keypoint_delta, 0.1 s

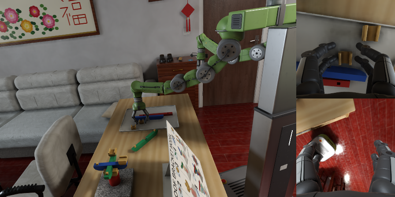R 403 457 1537, -4 100 0, 34 2 94, 126, tips 18 -74 147, 18 74 147, -18 74 147, -18 -74 147. L -130 673 1139, 1 98 -18, -100 0 -5, 45, tips 18 31 147, 18 -30 146, -18 -30 146, -18 31 147. Base. Camera 705, -5 40 91, 99 12 0

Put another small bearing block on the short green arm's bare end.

R500500500 L501502500494499500503500500t500500500i500500500m500500500r500499499 B500500500
